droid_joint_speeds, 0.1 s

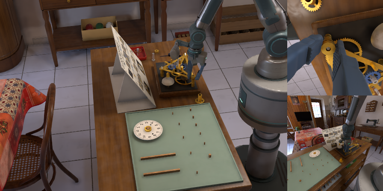R joints 3 21 136 -5 17 111, 423 -29 97, 9 -3 -100, 93 -34 10, 24. Torso joints 165. Base. Camera 554 1607 1242, 5 -79 -61, -100 -3 -5

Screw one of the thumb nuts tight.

[-0.04, -0.01, 0.01, -0.31, 0.02, 0.91, 1.00, 0.000, 0.000, 0.000, 0.00]
